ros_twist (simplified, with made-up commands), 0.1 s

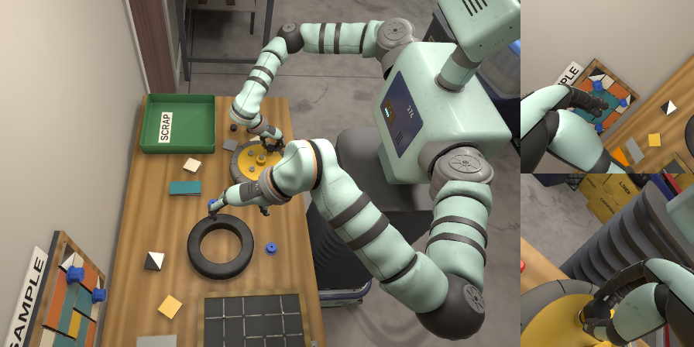R 359 -120 1010, 0 1 -100, -100 9 0, 21, tips 15 23 104, 21 56 106, 6 57 105. L 488 278 1310, 0 0 -100, -100 0 0, 81, tips 13 10 103, 20 -89 104, 5 -89 105. Base. Camera 523 581 1898, -11 -55 -83, -99 7 9

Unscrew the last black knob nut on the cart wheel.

right_twist: {linear: {x: 0.000, y: 0.000, z: 0.000}, angular: {x: 0.04, y: 0.02, z: 2.04}}
right_gripper: {position: 0.006}
right_thumb: {thumb_x: 0.000, thumb_y: 0.000, thumb_z: 0.000}
right_index: {index_x: 0.000, index_y: 0.000, index_z: 0.000}
right_middle: {middle_x: 0.009, middle_y: -0.003, middle_z: -0.002}
left_twist: {linear: {x: 0.000, y: 0.000, z: 0.000}, angular: {x: 0.00, y: 0.00, z: 0.00}}
left_gripper: {position: 0.081}
left_thumb: {thumb_x: 0.000, thumb_y: 0.000, thumb_z: 0.000}
left_index: {index_x: 0.000, index_y: 0.000, index_z: 0.000}
left_middle: {middle_x: 0.000, middle_y: 0.000, middle_z: 0.000}
cmd_vel: {linear: {x: 0.000, y: 0.000}, angular: {z: 0.00}}
